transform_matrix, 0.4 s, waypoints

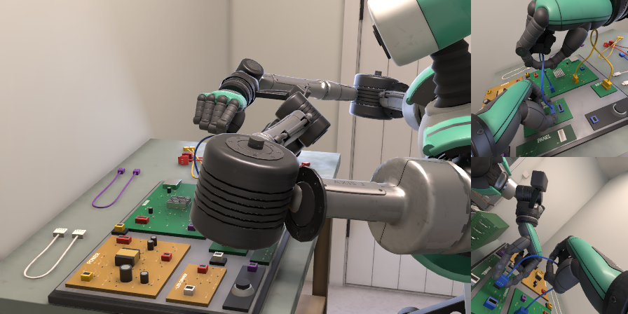R 485 -26 156, 9 67 -73, -10 74 66, 0, tips 17 41 107, 19 51 108, 7 45 62, -10 43 56, -22 42 51. L 438 -22 71, 1 -37 -93, -100 -4 1, 7, tips 15 -29 124, 16 -58 126, 6 -44 70, -10 -40 62, -21 -40 56. Base. Camera 177 1005 514, 25 -91 -32, -97 -26 0
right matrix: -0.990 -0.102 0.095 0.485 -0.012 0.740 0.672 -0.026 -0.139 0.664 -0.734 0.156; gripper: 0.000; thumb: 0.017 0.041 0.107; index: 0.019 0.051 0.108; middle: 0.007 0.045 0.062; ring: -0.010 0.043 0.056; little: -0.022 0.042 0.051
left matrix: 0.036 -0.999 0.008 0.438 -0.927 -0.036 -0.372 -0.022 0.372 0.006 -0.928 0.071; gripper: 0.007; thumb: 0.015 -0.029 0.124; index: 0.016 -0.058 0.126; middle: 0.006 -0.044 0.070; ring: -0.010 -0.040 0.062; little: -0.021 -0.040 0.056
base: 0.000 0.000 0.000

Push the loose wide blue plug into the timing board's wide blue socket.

right matrix: -0.990 -0.104 0.097 0.489 -0.014 0.748 0.664 -0.031 -0.142 0.656 -0.742 0.152; thumb: 0.019 0.051 0.102; index: 0.021 0.042 0.102; middle: 0.007 0.045 0.063
left matrix: 0.068 -0.997 0.037 0.449 -0.926 -0.077 -0.370 -0.022 0.372 -0.009 -0.928 0.069; gripper: 0.000; thumb: 0.016 -0.045 0.120; index: 0.018 -0.044 0.121; middle: 0.006 -0.044 0.066; ring: -0.009 -0.040 0.058; little: -0.021 -0.040 0.054
